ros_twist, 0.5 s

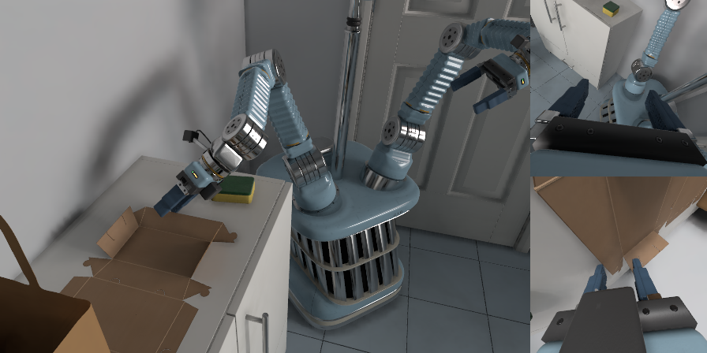R 261 -680 38, -16 -76 -64, 60 -59 55, 46. L 350 68 165, -31 -78 -54, -95 28 13, 94. Camera 950 -808 593, -72 38 -58, 47 88 -1

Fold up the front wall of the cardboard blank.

right_twist: {linear: {x: -0.014, y: 0.016, z: -0.026}, angular: {x: -0.10, y: -0.11, z: 0.00}}
right_gripper: {position: 0.017}
left_twist: {linear: {x: 0.000, y: 0.000, z: 0.000}, angular: {x: 0.00, y: 0.00, z: 0.00}}
left_gripper: {position: 0.094}
